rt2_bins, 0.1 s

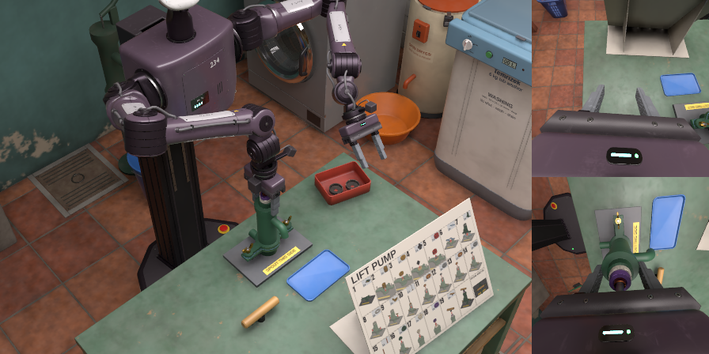R 432 -94 212, 0 -1 -100, 100 -9 0, 64. L 553 235 210, 69 -19 -70, -27 -96 0, 57. Base. Camera 1274 -976 1547, -48 51 -71, 74 67 -3

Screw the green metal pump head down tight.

0 128 128 128 128 127 99 140 128 128 128 128 128 128 123 128 128 128
